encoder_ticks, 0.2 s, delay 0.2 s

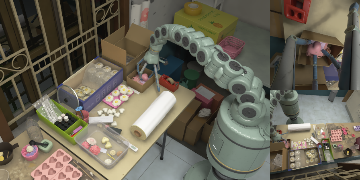R joints 33 25 18 8 2 22 -76, 415 -515 801, 22 -3 -98, 97 11 21, 51, tips 0 -32 191, 138 -45 166, 19 26 191, -19 26 192, -137 -45 166. Torso joints 104. Camera 659 782 1977, -10 -71 -70, -99 12 2
2419,2330,2258,2134,2069,2298,1185,51,0,-32,191,138,-45,166,19,26,191,-19,26,192,-137,-45,166,104

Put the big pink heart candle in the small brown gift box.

2420,2304,2265,2149,2013,2299,1200,52,0,-32,191,138,-45,166,19,26,191,-19,25,192,-138,-45,166,104
